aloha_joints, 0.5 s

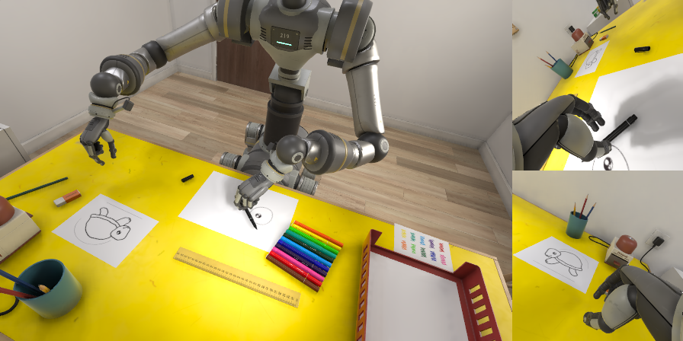R joints 48 58 -25 97 -125 56 -147, 673 -356 825, 3 24 -97, 99 -14 0, 13, tips 12 21 105, 13 57 105, 5 37 62, -8 34 56, -18 33 50. L joints 53 31 -43 108 40 -69 4, 611 62 777, 1 0 -100, -72 69 0, 22, tips 12 -22 105, 20 -57 105, 5 -57 105, -8 -34 55, -18 -33 50. Torso joints 167. Camera 1059 207 1330, -71 -21 -67, -36 93 9
[0.920, 0.537, -0.748, 1.886, 0.692, -1.206, 0.077, 0.27, 0.012, -0.022, 0.105, 0.020, -0.057, 0.105, 0.005, -0.057, 0.105, -0.008, -0.034, 0.055, -0.018, -0.033, 0.050, 0.831, 1.019, -0.435, 1.693, -2.189, 0.984, -2.557, 0.17, 0.012, 0.021, 0.105, 0.013, 0.057, 0.105, 0.005, 0.037, 0.062, -0.008, 0.034, 0.056, -0.018, 0.033, 0.050, 0.167]

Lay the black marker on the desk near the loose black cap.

[0.906, 0.537, -0.751, 1.858, 0.688, -1.172, 0.057, 0.27, 0.012, -0.022, 0.105, 0.020, -0.057, 0.105, 0.005, -0.057, 0.106, -0.008, -0.034, 0.055, -0.018, -0.033, 0.050, 0.831, 1.019, -0.435, 1.693, -2.189, 0.984, -2.557, 0.17, 0.012, 0.021, 0.105, 0.012, 0.057, 0.105, 0.005, 0.037, 0.062, -0.008, 0.034, 0.056, -0.018, 0.033, 0.050, 0.167]
